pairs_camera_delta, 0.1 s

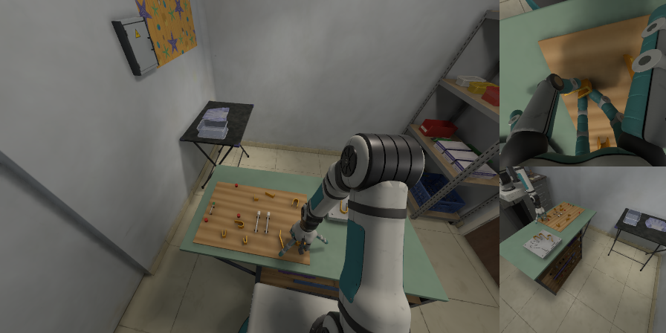R 237 355 863, 0 72 70, -24 -68 70, 21, tips 0 -18 147, 113 -37 129, 11 15 147, -11 15 147, -113 -37 129. Base. Head 11 44. Camera 1713, 0 -72 -70

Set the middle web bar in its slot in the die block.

position x=-1 y=+0 z=+1 grip=-19 thumb thumb_x=+0 thumb_y=+5 thumb_z=+0 index index_x=+0 index_y=+0 index_z=+0 middle middle_x=-4 middle_y=-5 middle_z=+0 ring ring_x=+4 ring_y=-5 ring_z=+0 little little_x=+0 little_y=+1 little_z=+1 | base forward=+0 left=+0 turn_left=+0.0
